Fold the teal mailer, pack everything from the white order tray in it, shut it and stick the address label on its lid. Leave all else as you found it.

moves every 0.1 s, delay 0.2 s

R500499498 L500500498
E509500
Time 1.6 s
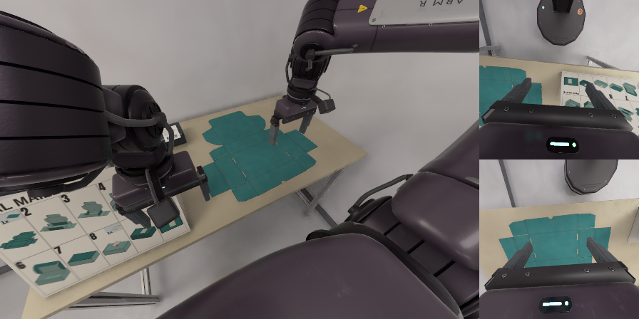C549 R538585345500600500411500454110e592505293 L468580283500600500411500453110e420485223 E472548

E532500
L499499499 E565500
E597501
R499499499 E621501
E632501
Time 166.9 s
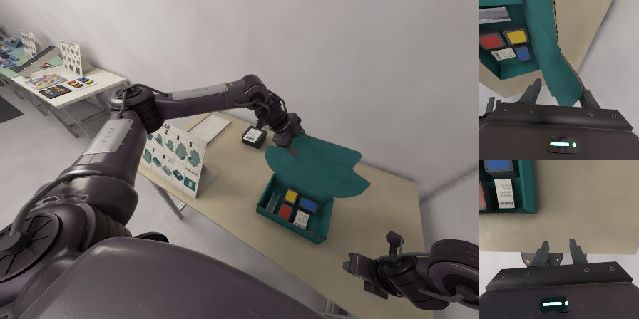C549 R586648263509598518590500456040e625553199 L557607355568573504545454577065e437553330 E526549

L492505488515500491464
L493506489516500491500
L494503490517500489500
L493504487518500489500
L492504486518500489500
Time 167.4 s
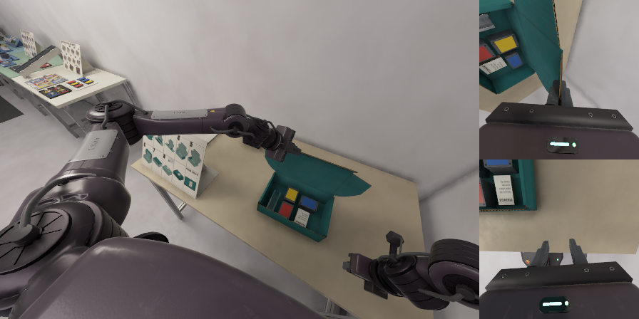C549 R586648263509598518590500456040e626553200 L554608350579557523535428559003e424560326 E526549

L492505486518500489500e487516491
L492506486518500488500e492518492
L492507486519500488500
L492508487519500488500
L493509488520500488500
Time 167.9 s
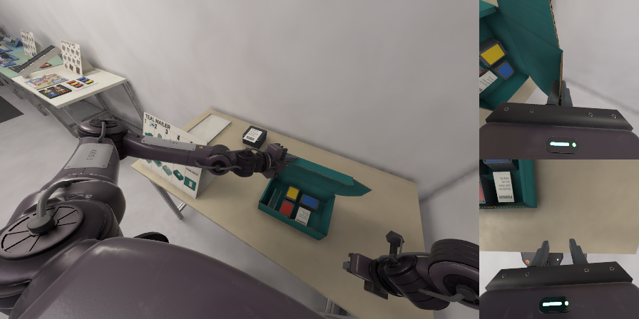C549 R586648263509598518590500456040e626553200 L550612343588531537519407532002e415569321 E526549

L494509490521500487500
L494509491521500487500
L494509491520500488500
L495509491519500489500e520526495
L496508492517500490500e521524496
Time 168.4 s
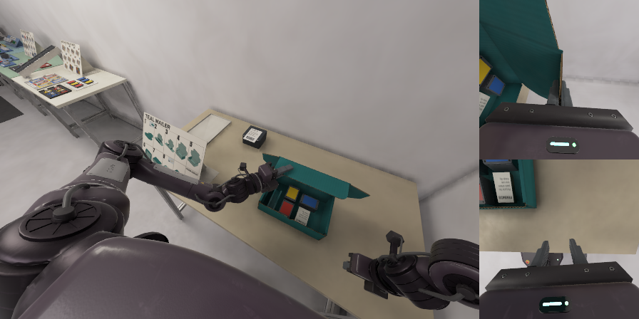C549 R586648263509598518590500456040e626553200 L547617337591497542498400496002e418583317 E526549

L497506493514500491500e518521495
L498503496509500494500
hold
hold
hold
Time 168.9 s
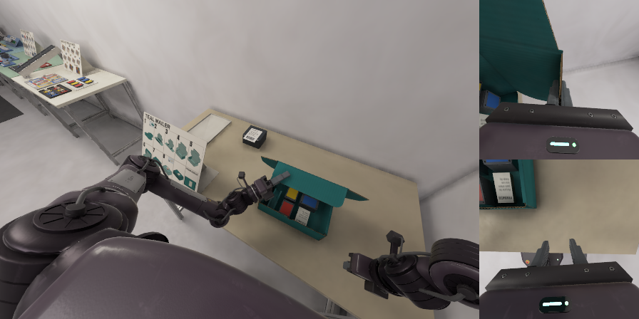C549 R586647263509598518590500456040e626553199 L545621334588472538483406470002e426594314 E526549

L499499498
hold
R499499498
R499499497
hold
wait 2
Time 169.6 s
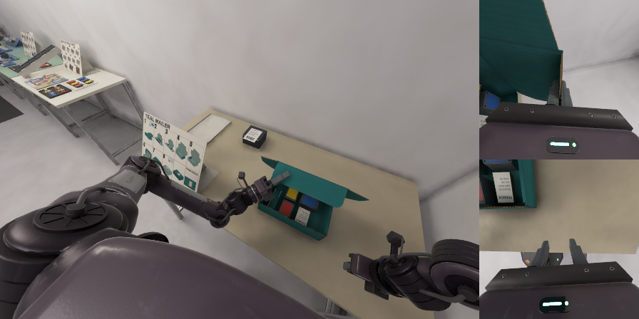C549 R586647263509598518590500456040e626553199 L545621334588471538483406469002e427594314 E526549

L499501498505500497500
R500498500500500500510 L499502498507500496528
R502491503 L501497501499500500500
R506481508 L503491506490500505540
R509470513 L504487509483500510540
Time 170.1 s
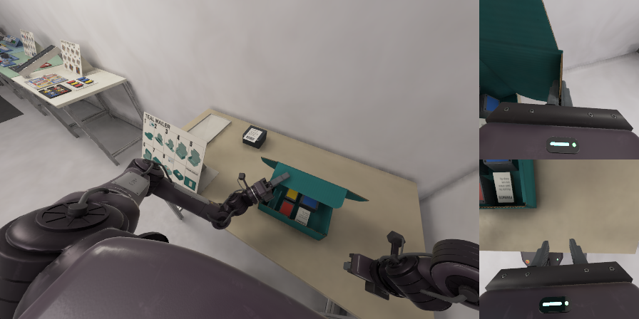C549 R586647263509598518590500456040e626553199 L545622334587468536480408465002e428596313 E526549

R512461517 L505486511478500512540
R514457519 L506486512476500513540e482463511
R515457520 L506486512475501514540
R516458522500498500500e499479508 L505485510476501514530
R516459523500494500500e497471509 L501484505478500513500
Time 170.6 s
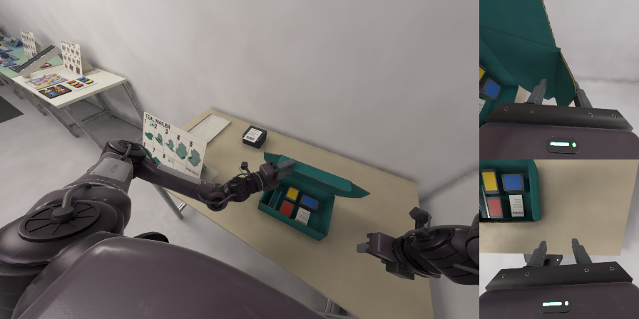C549 R593628272509598518590500456050e626548199 L549615340591502542501400502058e420582318 E526549

R516463527500487501500e496471510 L490480495482500511500
R516471530500480502500e496479514 L478477488487501511470
R514484530501474502500e498489515 L473479494500507516500
R511495529503470502500e499495514 L472482504514513521500
R510502527504469502500 L475487512523519522500
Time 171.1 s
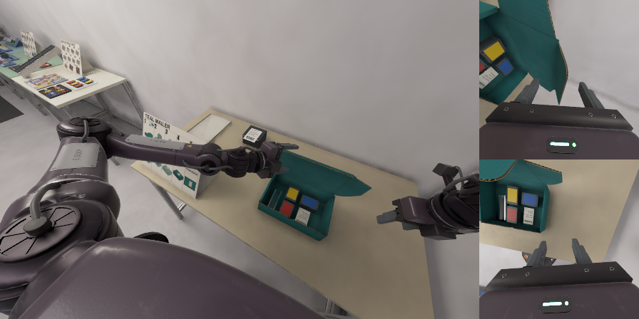C549 R602609287502598519598502479050e624536203 L544604340587535535524409533080e410564318 E526549

R509504526505468501500 L478491516528523522500
R509505525506469501500 L479491518529525522500
R508504525507469501500 L479491517528526521500
R508504524508469501500 L478491517527527519500
R508504524509470501500 L479493517527529519500
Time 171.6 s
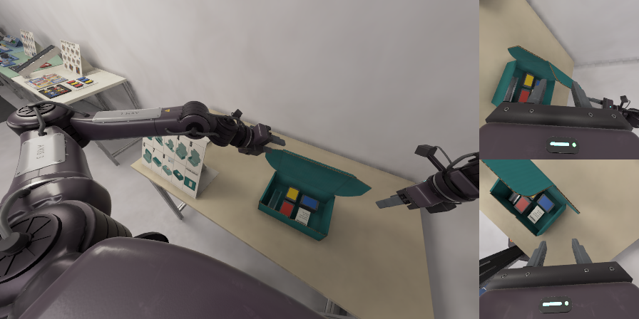C549 R608611302486596524593505537050e624534211 L531598348579556525561425474050e402553313 E526549

R508504524509471500500e495496524 L485499516525531518500
R508503523510472500500 L493506516523532518500e521485515
R507502519509477500500 L500514516521534518500e530484520
R505502512507484500500 L504518514519536517500e538486522
R503500506504492500500 L506521513517537515500e543487521
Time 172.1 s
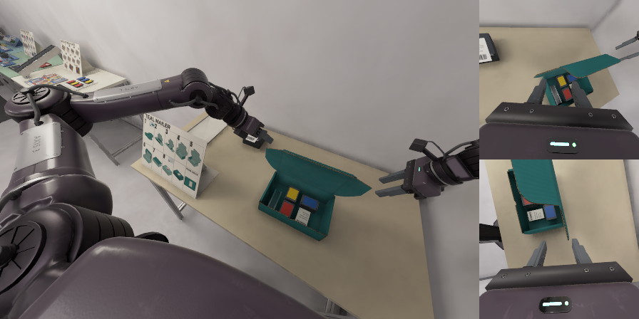C549 R613613316470592527559495581050e622533221 L523598357568572512544473415050e406546316 E526549

L506520513516538513500e545483518
L504520512514539511500
L504518512512538510500
L503515510508531507500
R499500499 L502510508505523504500
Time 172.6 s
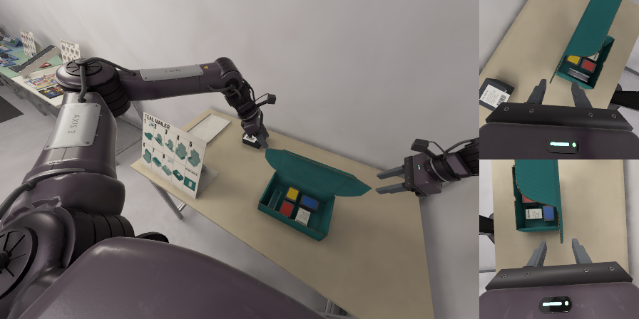C549 R614613318467590528550491586050e621533224 L526610365549587492477504403050e427538325 E526549

L500505504503513502500
L499501500
hold
hold
hold
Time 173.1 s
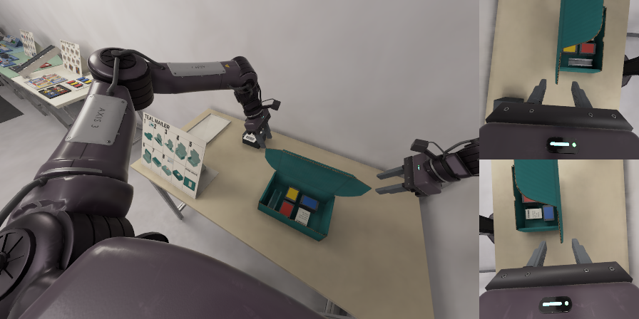C549 R613614318467590528550491586050e621534224 L527613368541590485450509414050e441534327 E526549

hold
L500500499
L500500499
hold
hold
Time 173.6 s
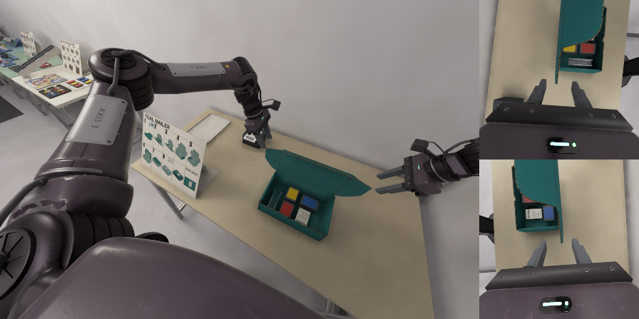C549 R614614318467590528550492586050e621534224 L527614368541590485450509414050e442535328 E526549

R496506501501500499500 L502507498501500500500
R494515504502500499500 L507515498502500499500
R493522507503500499500 L511522498503500498500
R492524509504500498460 L512524498504500498460
R492522508503500498460 L511522497503500498460
R493516505503501499460 L508517497502500498460
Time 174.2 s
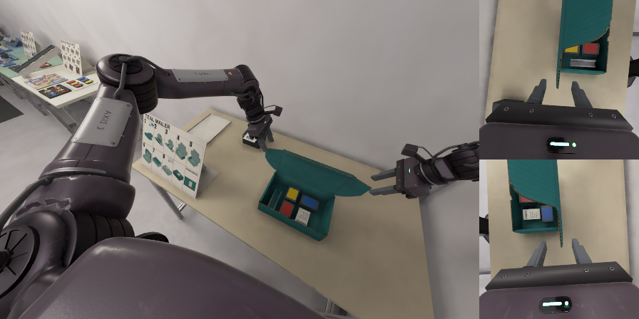C549 R612620320468590530550489586050e622536225 L531620368542590488450512414050e443538329 E526549

R495508501502503499460 L503509497502498499500
R497502497501505500467 L499502497501496499460
R497499496501508501500 L497499495499492498473
R496500494501512502500 L496500494499487498500
R494500493502518503500 L496500492499482497500
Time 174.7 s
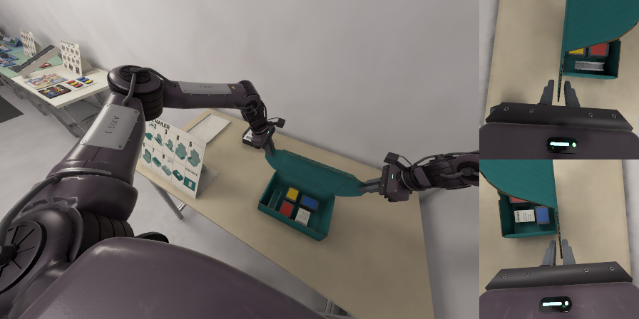C549 R609627322471589535553484583010e622540225 L535628367544589492453516413013e443542329 E526549

R492501492502523503500 L496500491498477497500
R490501491502527504500 L497501488498473496500
R488501491502530505500 L498501486498470496500
R487501493503532505500 L499501485497468495500
R486501495503533505500e500502501 L501501485497467495500
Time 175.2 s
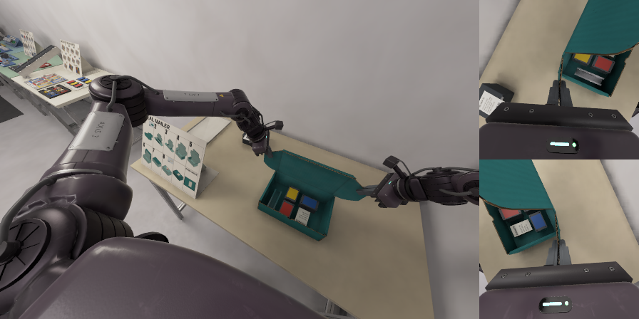C549 R606628319483587547580485558002e625545214 L533628363549587508489515402002e432547328 E526549

R486501497502533505500 L504501486497467495500
R486501498502533505500 L506501487497467495500e518503506
R486501500502532505500 L507501487497468495500
R486501501503531505500 L507501488497469495500
R487501502503529504500 L508501490498471495500
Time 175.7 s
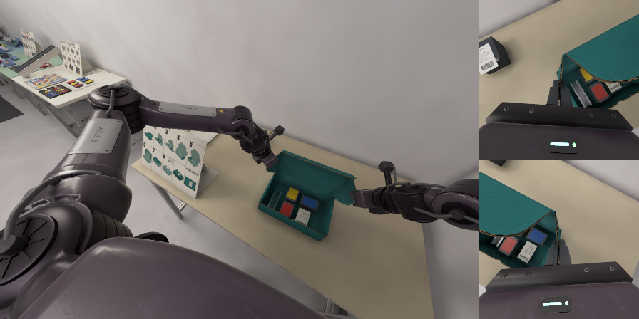C549 R599629317508583555600492498002e626547215 L535629356544583534551508414002e432551328 E526549

R488500503503526504500 L508500491498474495500
R489501501504522503500 L506501491500479495500
R490503498507517500500e490503527 L503504490503484494500
R490506493509509497500e494505515 L499506488507491493500
R491508489511503495500e499509505 L495508486510496493500
